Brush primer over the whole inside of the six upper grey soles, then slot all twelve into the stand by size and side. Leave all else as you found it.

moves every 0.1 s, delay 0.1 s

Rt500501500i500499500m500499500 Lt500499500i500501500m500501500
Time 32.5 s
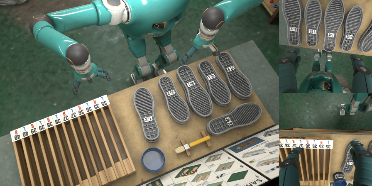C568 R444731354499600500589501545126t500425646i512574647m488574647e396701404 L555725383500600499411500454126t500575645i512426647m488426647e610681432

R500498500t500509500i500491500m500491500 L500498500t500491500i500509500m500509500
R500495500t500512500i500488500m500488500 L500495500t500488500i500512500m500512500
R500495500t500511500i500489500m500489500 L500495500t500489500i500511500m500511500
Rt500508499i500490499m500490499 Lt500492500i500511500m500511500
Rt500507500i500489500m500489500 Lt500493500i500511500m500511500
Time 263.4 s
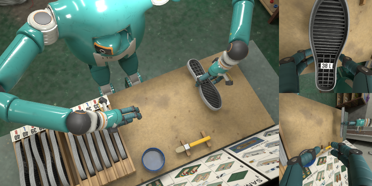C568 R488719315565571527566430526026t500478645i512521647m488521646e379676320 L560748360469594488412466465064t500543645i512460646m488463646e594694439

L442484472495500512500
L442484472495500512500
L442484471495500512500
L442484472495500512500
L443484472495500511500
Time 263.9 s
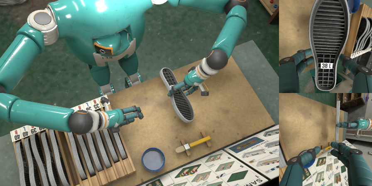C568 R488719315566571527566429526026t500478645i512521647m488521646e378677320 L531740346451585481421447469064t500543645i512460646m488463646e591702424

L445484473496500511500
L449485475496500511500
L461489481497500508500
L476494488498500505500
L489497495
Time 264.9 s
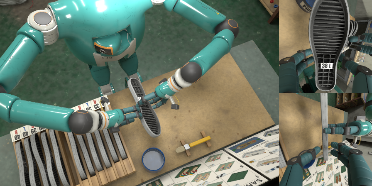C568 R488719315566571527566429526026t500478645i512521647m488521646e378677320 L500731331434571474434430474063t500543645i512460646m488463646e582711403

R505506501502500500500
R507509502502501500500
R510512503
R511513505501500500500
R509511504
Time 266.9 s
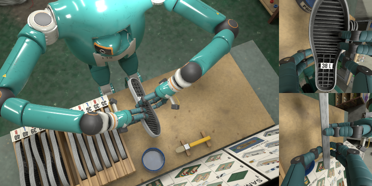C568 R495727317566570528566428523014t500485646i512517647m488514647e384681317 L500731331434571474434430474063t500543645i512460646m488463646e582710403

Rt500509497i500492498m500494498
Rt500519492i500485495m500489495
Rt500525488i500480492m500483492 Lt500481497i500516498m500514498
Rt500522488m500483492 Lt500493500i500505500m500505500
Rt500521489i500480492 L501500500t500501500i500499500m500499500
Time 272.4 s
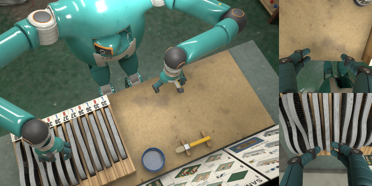C568 R419729282499599484594507534026t500478645i512522647m488520646e358667333 L523733352500600500407500463080t500550645i512452647m488452647e581689397

R500500500
hold
R500499501t500495500i500504500m500505500 L499499500t500504500i500496500m500496500
R499497506t500487500i500513500m500513500 L497494502t500513500i500487500m500487500
R497494513502500500500t500479500i500521500m500521500 L494487505t500519500i500481500m500481500
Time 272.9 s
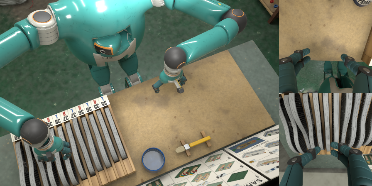C568 R419728282499599484594507534027t500477645i512521647m488521646e358667333 L523733352500600500407500463081t500550645i512451647m488451647e581689397

R493489525504500500500t500475500i500526500m500526500 L489477508t500515500e496480497
R491484535505499500500t500474500i500528500m500528500 L485469511e494467498
R489481541506499500500t500474500i500524500m500527500 L486471510t500503500e493471497
R489480544507499499500t500480500i500519500 L490479507
R490481543507499500500i500512499m500512499 L495490504
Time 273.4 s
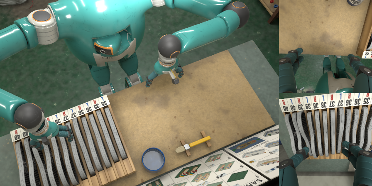C568 R415721297499599490593504535095t500443646i512556648m488556647e351664339 L517721356500600500407500463118t500569646i512433647m488433647e579678396

R491481539506499500500t500494499
R493487529505499500500
R496492518504500500500t500499500m500501500 L500500500
R498496508
hold
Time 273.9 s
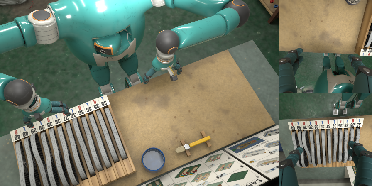C568 R411714315500600499593501537120t500431645i512567647m488568646e345663347 L515718357500600500407500463119t500569646i512433647m488433647e578676395

R500500500
hold
hold
hold
hold
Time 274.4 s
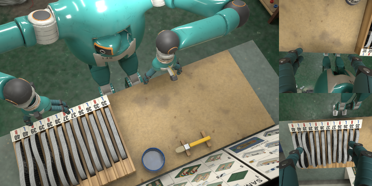C568 R411713315500600500593500537120t500431646i512567647m488568647e345663347 L516718357500600500407500463119t500569646i512433647m488433647e578676395

hold
hold
hold
hold
hold
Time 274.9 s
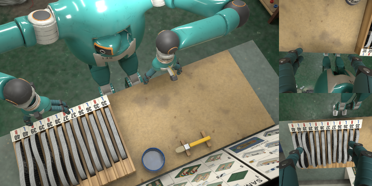C568 R411713315499600500593500537120t500431646i512567647m488568647e345663347 L516718357500600500407500463119t500569646i512433647m488433647e578676395

hold
hold
hold
hold
hold
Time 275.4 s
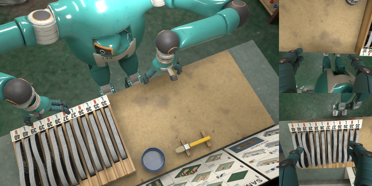C568 R411713315499600500593500537120t500431646i512567647m488568647e345663347 L516718357500600500407500463119t500569646i512433647m488433647e578676395

done
